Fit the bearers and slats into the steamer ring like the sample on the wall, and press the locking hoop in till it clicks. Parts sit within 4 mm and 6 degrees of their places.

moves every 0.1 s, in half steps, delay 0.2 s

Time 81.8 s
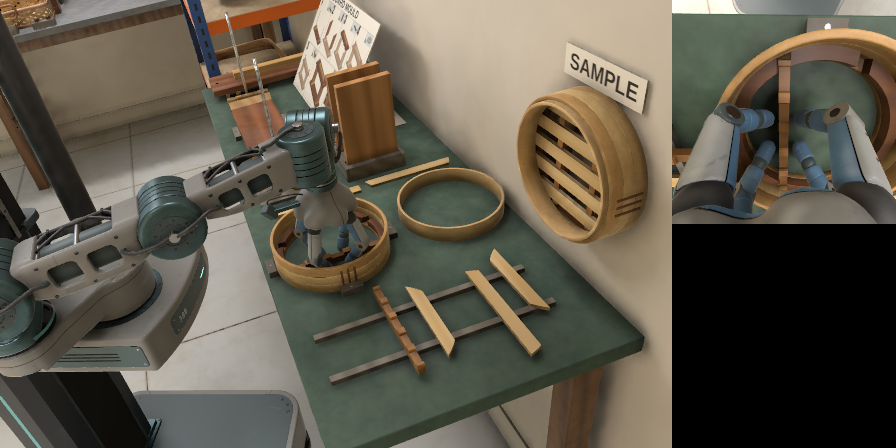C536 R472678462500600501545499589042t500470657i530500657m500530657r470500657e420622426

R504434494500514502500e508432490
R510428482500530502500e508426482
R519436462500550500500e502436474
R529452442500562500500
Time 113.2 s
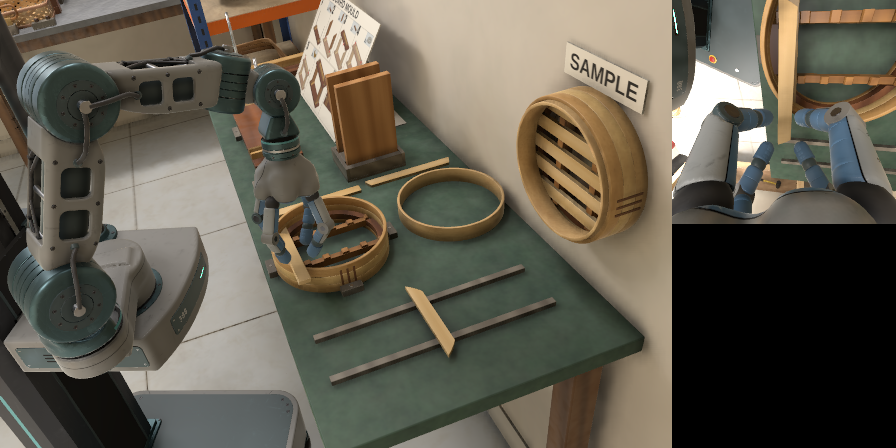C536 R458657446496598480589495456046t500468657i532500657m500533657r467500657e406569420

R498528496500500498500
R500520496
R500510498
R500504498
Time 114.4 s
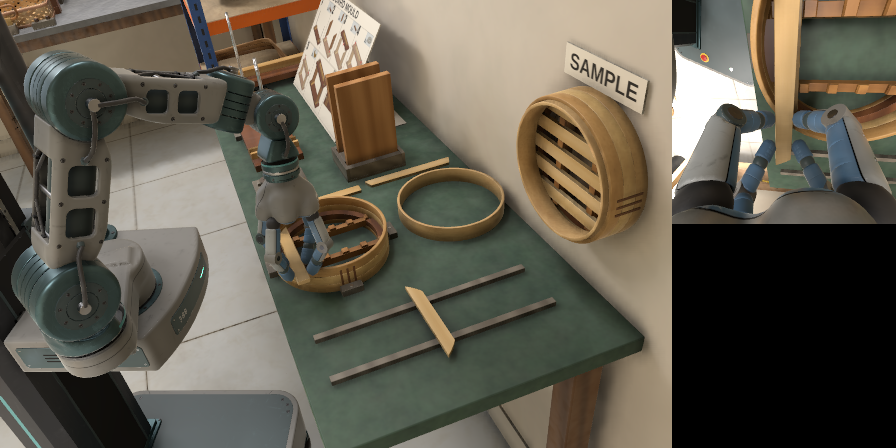C536 R457666445498598478589492456037t500472657i528500658m500528657r472500658e408569421

Rt500503499i493500498m500495498r506500498
Rt500509496i484500494m500488494r515500494
Rt500515493i477500489m500480489r523500489
Rt500515493i477500488m500479489r523500488
Rm500481491r522500489
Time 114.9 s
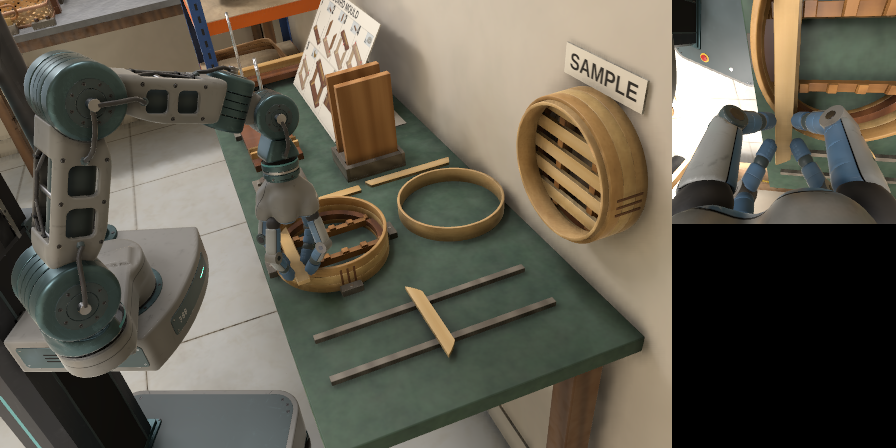C536 R457666445498598478589492455031t500474657i526500657m500524657r473500657e408569421

R500500500m500487494
R500502498t500511495i485499493m500485493r517499492
R500500498t500510496m500485492r516499493
hold
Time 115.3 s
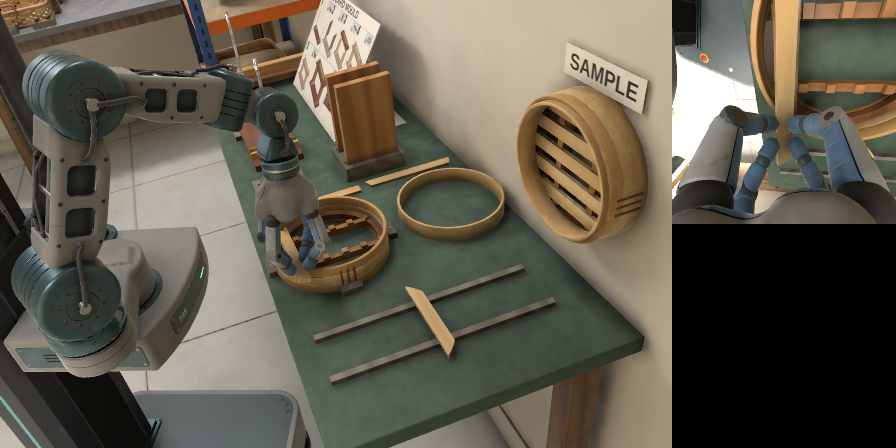C536 R457665446498598479589492455024t500478655i520500655m500520655r478500655e408569421

R500496500
R500490498
R504474496502500500500
R510462488
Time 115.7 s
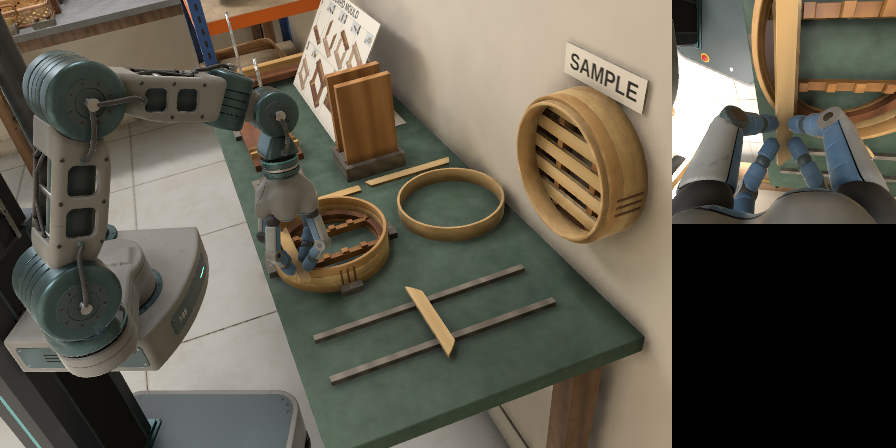C536 R457665445498598478589492455024t500478655i520500656m500520655r478500655e408569421

R526460470508500500500i484499492r516499493
R543466449514500500500i484499492r516499493
R555480431518500498500i484499492r516499493
R563492423518498498500i484499492r516499493
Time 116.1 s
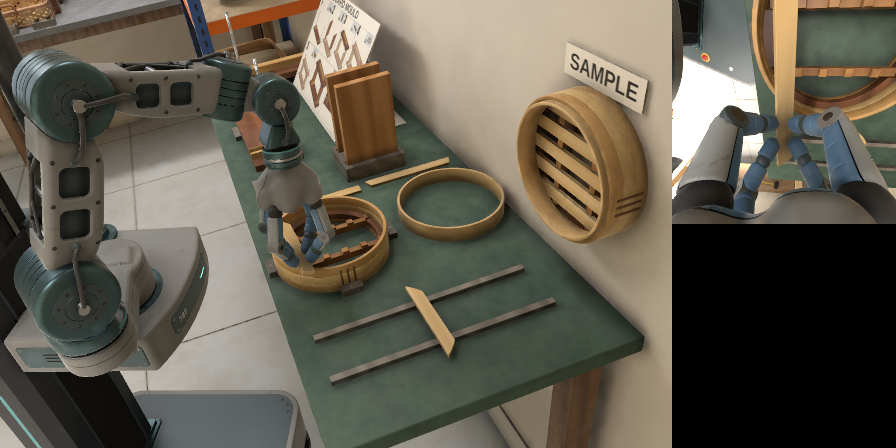C536 R461658441498598483589494455024t500478655i520500656m500520655r478500655e406568418

R567498417518498498500i484498491r516498493
R567498417518500498500i484498491r516498493
R565498417512500498500i484498491m499484491r515498493
R565502419i484498491r515498493
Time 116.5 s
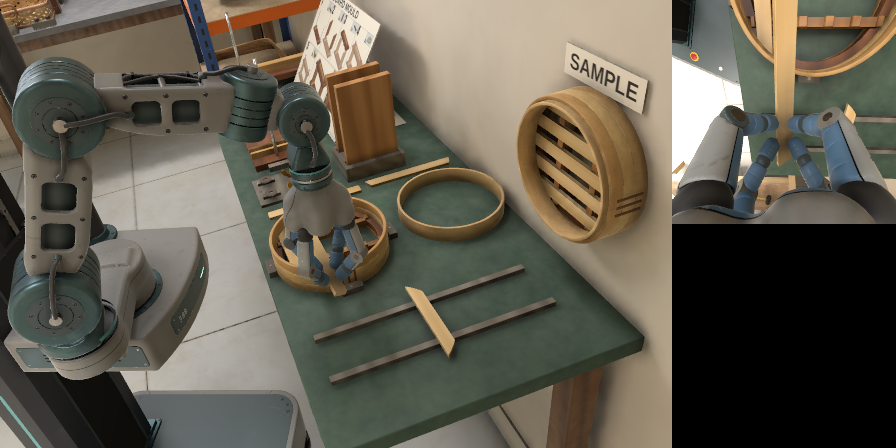C536 R475656425499600496590499456024t500478655i520500656m500521655r478500655e408568410

R565516425i484498491m499484491r515498493
R559532431i484498491m499484491r515498493
R541552451i484498491m499484491r515498493e540534485
R522566474i484498491m499484491r515498493
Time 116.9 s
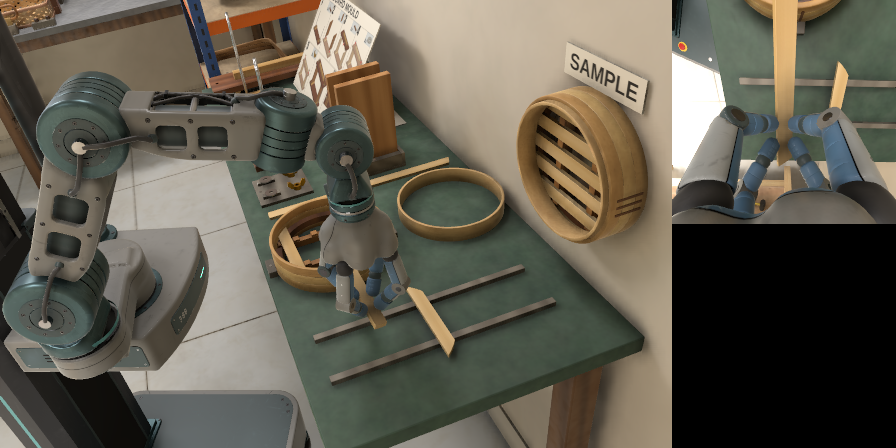C536 R488658408499600500590500456024t500478655i520500656m500521655r478500655e418572404

R508560490i484498491m499484491r515498493
R502546498i484498491m499484491r515498493
R500524500i484498491m499484491r515498493
R498508502i484498491m499484491r515498493
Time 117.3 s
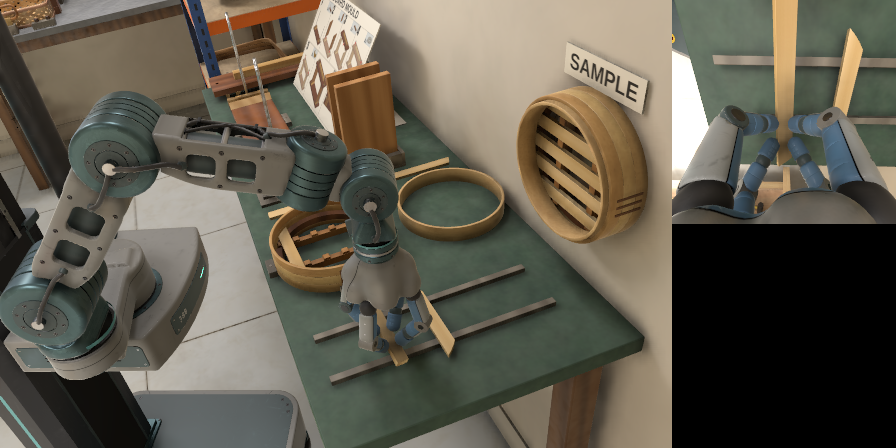C536 R493670403500600500590500455024t500478655i520500656m500521655r478500655e425578402

Ri484497491m499484491r515497493
Ri484497491m499484491r515497493
R500502500i484497491m499484491r515497493
R500510500i484497491m499484491r515497494
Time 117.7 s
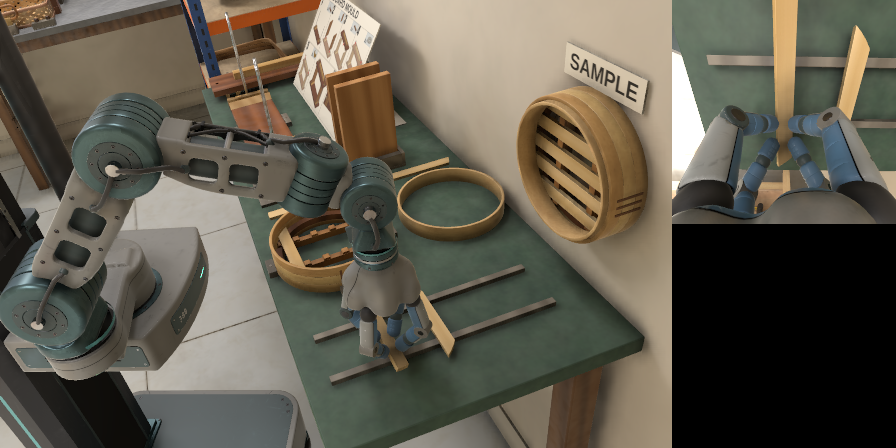C536 R493672403500600499590500455024t500478655i520500656m500521655r478500655e426579402

R500518500i484497491m499484491r515497494
R500520500i484497491m499484491r515497494
R500518500i484497491m499484491r515497493
R500512500i484497491m499484491r515497493
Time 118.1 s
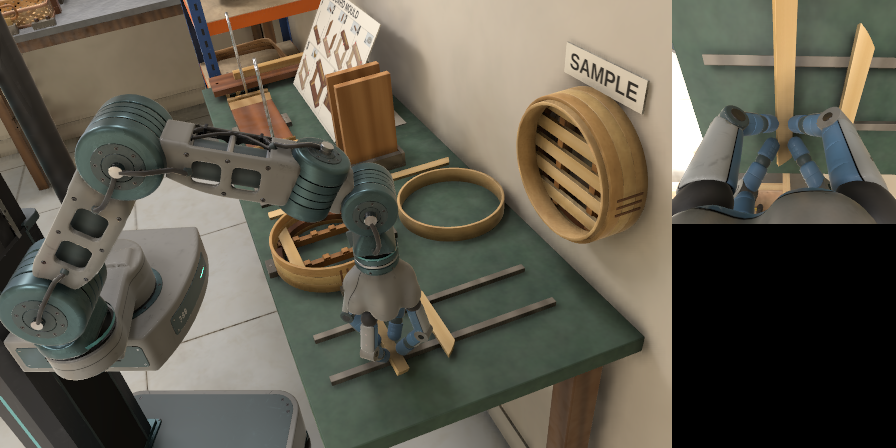C536 R493674403500600499590500455024t500478655i520500656m500521655r478500655e426579402

R500508500i484497491m499484491r515497493
Rt500511495i484497491m499484491r515497493
Ri484497491m499484491r515497494
Ri484497491m499484491r515497494
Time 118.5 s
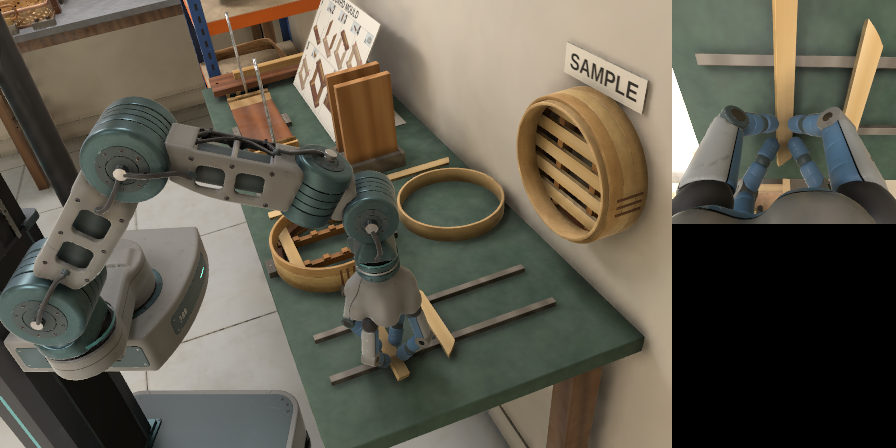C536 R493677403500600499590500455024t500478655i520500656m500521655r478500655e427580402

Ri484497491m499484491r515497494
Rt500508497i488497494m499488494r511497496
Rt500503499i496499498m500496498r504499498
Rt500499500i501500500m500501500r499500500
Rt500497500i503500500m500503500r497500500
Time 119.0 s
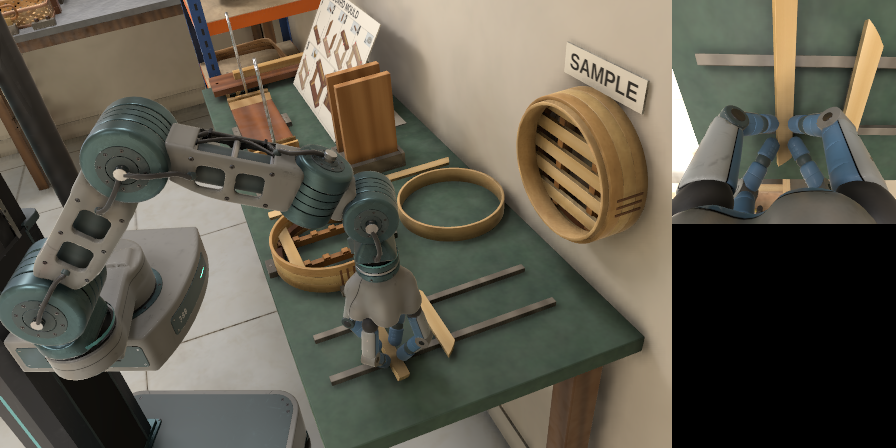C536 R493677403500600499590500455024t500478655i520500656m500521656r478500655e427580402

Rt500496500i504500500m500504500r496500500
Rt500497500r497500500
Rt500499500
Ri504500500m500503500
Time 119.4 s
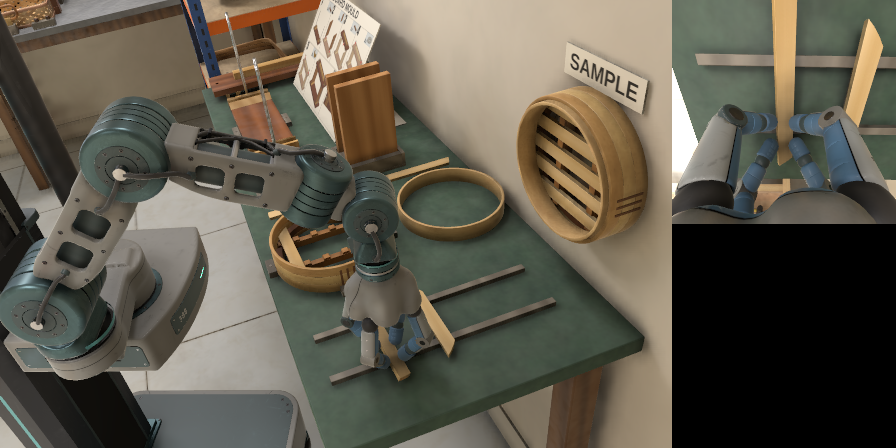C536 R493677403500600499590500455030t500475655i523500656m500523656r475500655e427580402

R500498500t500498501i505500501m500504501r497500501
R500486500t500497501i505500501m500505501r496500501
R502470502t500496502i504500501r496500502
R510456510m500503501
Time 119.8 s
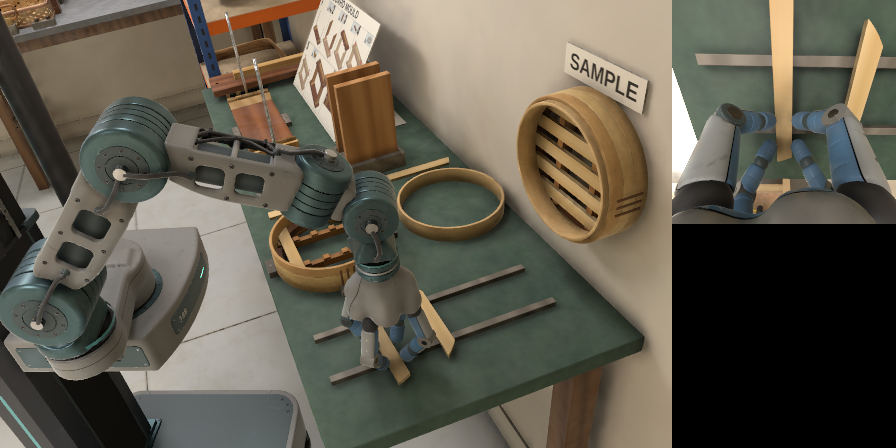C536 R493677403500600500590500455036t500473656i528500656m500527656r473500656e427580402

R522454522
R541470539
R557486553500502500500
R561498557
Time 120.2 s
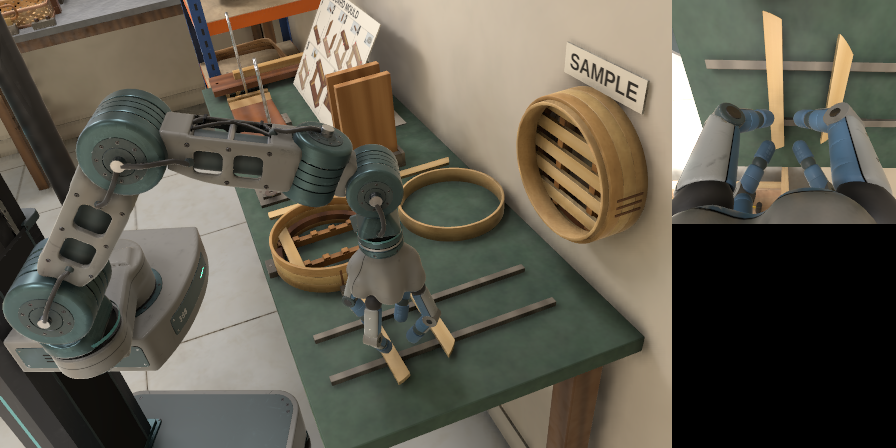C536 R496668406501600500590499455042t500469658i530500657m500530657r470500657e427578403

R553500549
R541500537
R528500528
R516500516
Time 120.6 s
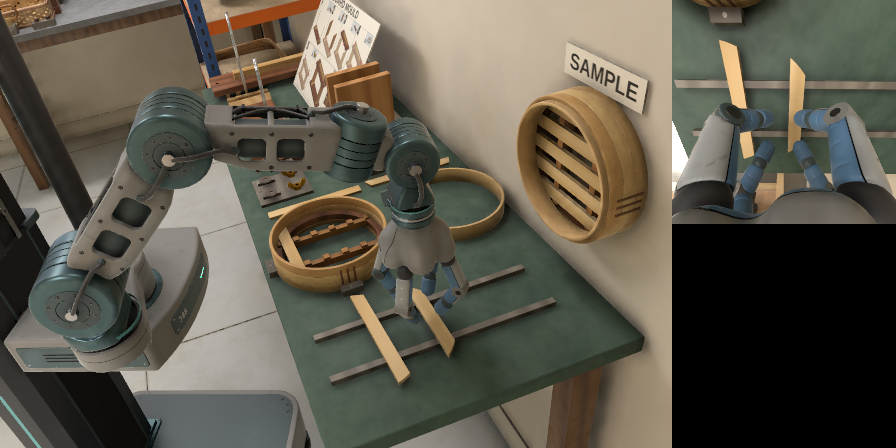C536 R508667417500600500589500455042t500469658i530500657m500531657r469500657e438582408

hold
hold
hold
R498518498
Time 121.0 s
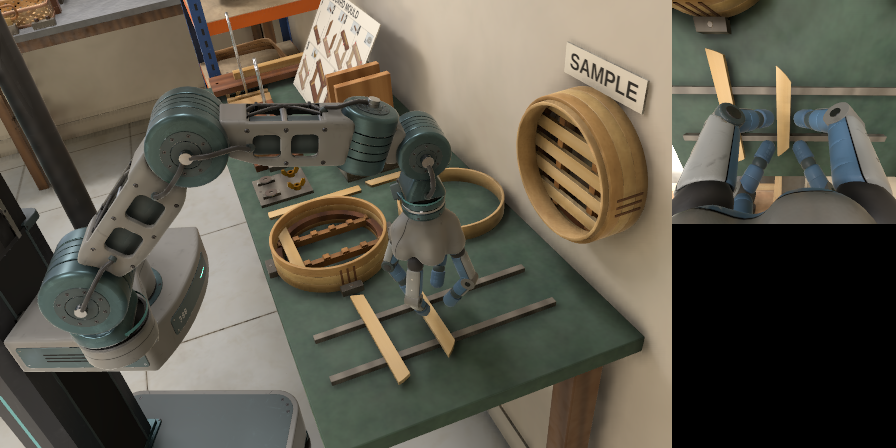C536 R511667420500600500589500455042t500469658i530500657m500531657r469500657e441583411

R498536498e506518498
R498542498
R500536500
R500528500
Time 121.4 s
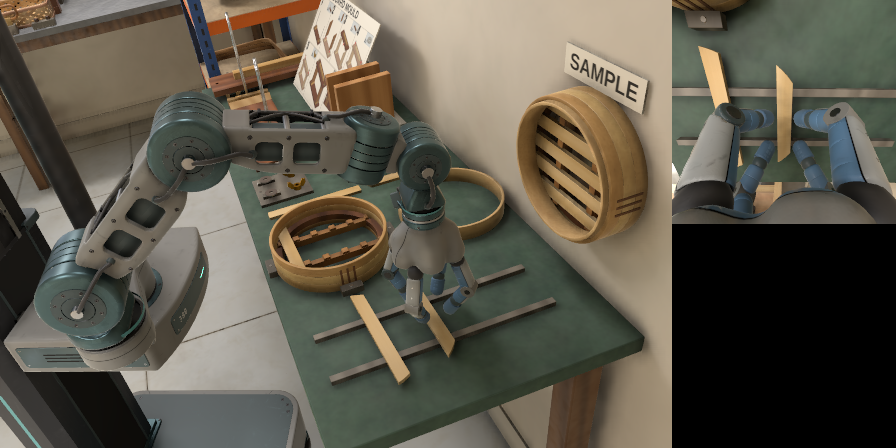C536 R510672420500600499589500455042t500469658i530500657m500531657r469500657e442585410

R500522500
hold
hold
R500500500
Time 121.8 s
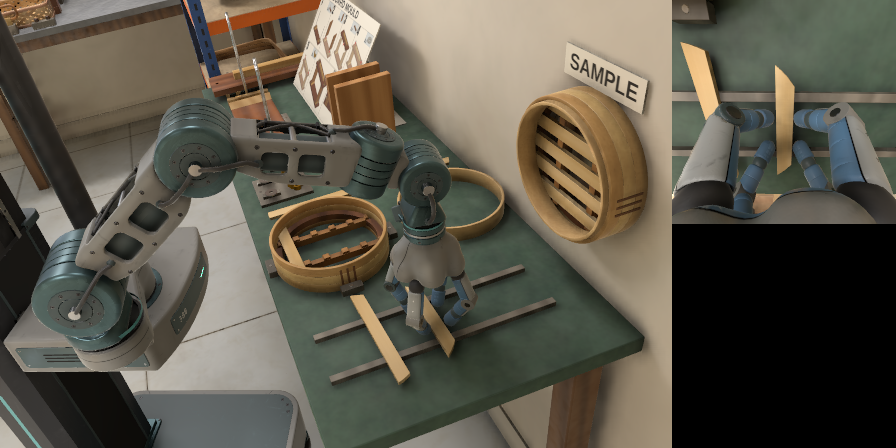C536 R510678419500600500589500455042t500469658i530500657m500531657r469500657e443587411

hold
Rt500505500i496500500m500495500r505500500
hold
Rt500505500r505500500
Rt500505500i496500500m500495500r505500500
Rt500503499i497500499m500496499r504500499
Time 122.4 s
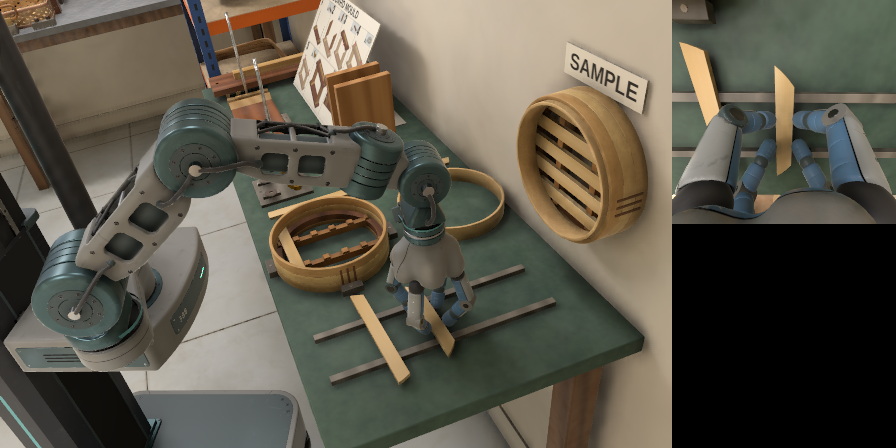C536 R510678419500600500589499455035t500474658i528500657m500527657r473500658e443587410

Rt500508496i488500495m500487494r512500494
Rt500513493i480500491m500480490r520500490
hold
Rt500508497i488500495m500487494r513500494
R500502500i487500493m500486493r515500493
R500500500t500509496i485500493m500484493
R500498500t500510496m500483492r517500492
